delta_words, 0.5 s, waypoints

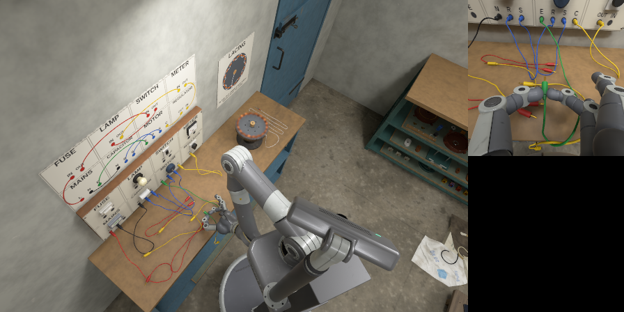R -21 1488 579, -71 45 53, 60 0 80, 5, tips 0 -17 159, 30 94 176, 0 11 162, -30 95 177. Base. Camera 2381, 6 85 53, 100 -7 0

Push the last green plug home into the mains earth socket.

R left 44 near 58 tipaway 0 close 5t500510494i500500500m500485491r500499500 B500500500
